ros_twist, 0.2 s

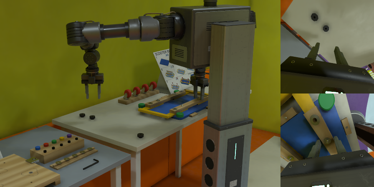R 344 -194 53, 0 0 -100, -100 -8 0, 45. L 410 460 142, 0 0 -100, -53 -85 0, 49. Base. Camera -1431 1272 727, 83 -49 -28, -51 -86 0

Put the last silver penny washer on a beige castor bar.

right_twist: {linear: {x: 0.001, y: 0.001, z: 0.055}, angular: {x: 0.00, y: 0.00, z: 0.00}}
right_gripper: {position: 0.045}
left_twist: {linear: {x: 0.000, y: 0.000, z: 0.000}, angular: {x: 0.00, y: 0.00, z: 0.00}}
left_gripper: {position: 0.049}
cmd_vel: {linear: {x: 0.000, y: 0.000}, angular: {z: 0.00}}
